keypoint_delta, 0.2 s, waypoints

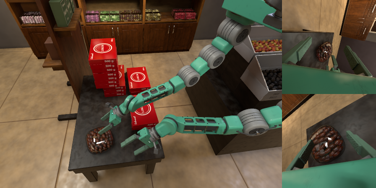R -213 836 498, -75 63 -22, -8 24 97, 104. L -33 782 331, -79 55 -27, -57 -82 2, 104. Base. Camera 940, 2 74 67, 100 -3 0

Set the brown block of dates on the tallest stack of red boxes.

R495513500502500499501501499 L500501500 B500500500
